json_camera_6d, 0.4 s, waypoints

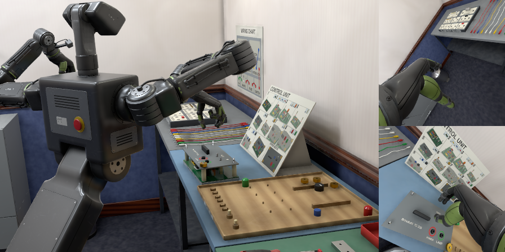R 79 -5 1628, 5 97 25, 96 -12 24, 36, tips 15 21 124, 23 72 125, 6 73 125, -10 40 66, -21 40 59. L -521 -186 1863, 5 97 24, -31 24 -92, 96, tips 15 12 123, 21 -106 124, 4 -106 125, -13 -107 122, -28 -104 102. Base. Camera 579, -5 -97 -25
{"right": {"position": [0.079, -0.005, 1.628], "rotation": [-0.264, -0.225, 0.938, 0.963, -0.117, 0.243], "gripper": 0.036, "thumb": [0.015, 0.021, 0.124], "index": [0.023, 0.072, 0.125], "middle": [0.006, 0.073, 0.125], "ring": [-0.010, 0.040, 0.066], "little": [-0.021, 0.040, 0.059]}, "left": {"position": [-0.521, -0.186, 1.863], "rotation": [0.949, 0.033, -0.312, -0.311, 0.245, -0.918], "gripper": 0.096, "thumb": [0.015, 0.012, 0.123], "index": [0.021, -0.106, 0.124], "middle": [0.004, -0.106, 0.125], "ring": [-0.013, -0.107, 0.122], "little": [-0.028, -0.104, 0.102]}, "base": [0.000, 0.000, 0.000]}

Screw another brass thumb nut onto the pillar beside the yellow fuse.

{"right": {"position": [0.164, 0.007, 1.568], "rotation": [-0.646, -0.155, 0.748, 0.762, -0.194, 0.618], "gripper": 0.037, "thumb": [0.015, 0.021, 0.124], "index": [0.023, 0.072, 0.125], "middle": [0.006, 0.073, 0.125], "ring": [-0.010, 0.040, 0.065], "little": [-0.021, 0.040, 0.059]}, "left": {"position": [-0.522, -0.186, 1.863], "rotation": [0.950, 0.033, -0.312, -0.310, 0.245, -0.918], "gripper": 0.096, "thumb": [0.015, 0.012, 0.123], "index": [0.021, -0.106, 0.124], "middle": [0.004, -0.106, 0.125], "ring": [-0.013, -0.107, 0.122], "little": [-0.028, -0.104, 0.102]}, "base": [0.000, 0.000, 0.000]}
